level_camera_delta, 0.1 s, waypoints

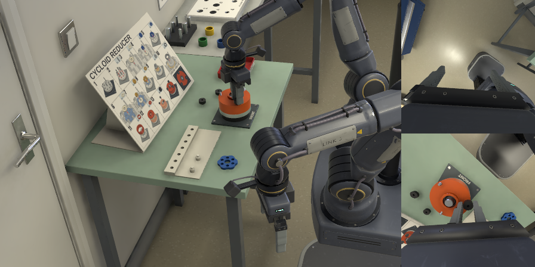R 17 1086 1586, 1 100 -1, 42 -1 -91, 24. L 69 986 928, 0 100 0, -19 0 98, 110. Base. Camera 1186, -6 61 79, 100 9 0

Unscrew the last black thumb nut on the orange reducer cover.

R500500499500478501489 L500500500 B500500500
